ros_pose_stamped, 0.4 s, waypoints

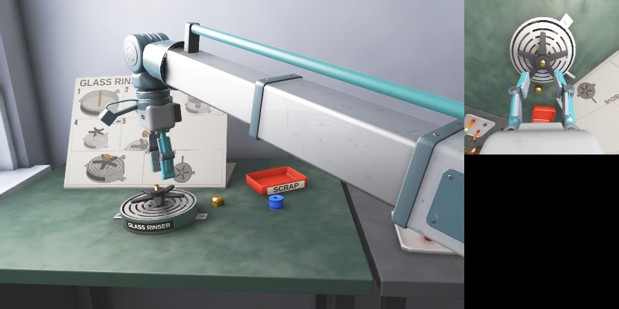R 861 -147 106, -1 -1 -100, 93 -37 0, 46. Base. Camera 270 370 362, 59 -75 -29, -79 -61 -6
pose: {position: {x: 0.8614, y: -0.1473, z: 0.1061}, orientation: {x: 0.828, y: 0.560, z: -0.004, w: 0.001}}
gripper: {position: 0.0458}
base: {forward: 0.0000, left: 0.0000, turn_left: 0.000}

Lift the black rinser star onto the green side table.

pose: {position: {x: 0.8697, y: -0.1341, z: 0.0719}, orientation: {x: 0.830, y: 0.558, z: 0.001, w: -0.001}}
